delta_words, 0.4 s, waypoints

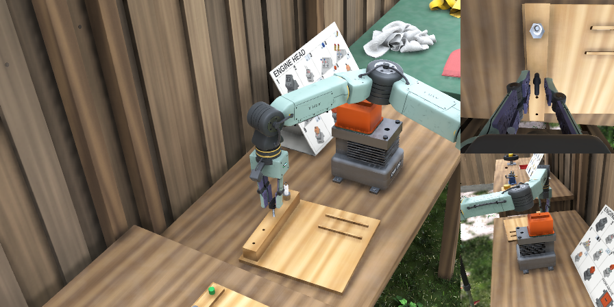R 3 984 1228, 0 100 -1, 87 0 -50, 24. Base. Camera 1088, -6 56 83, 99 11 0

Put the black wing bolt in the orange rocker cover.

R down 1 away 1 tipaway 0 close 24
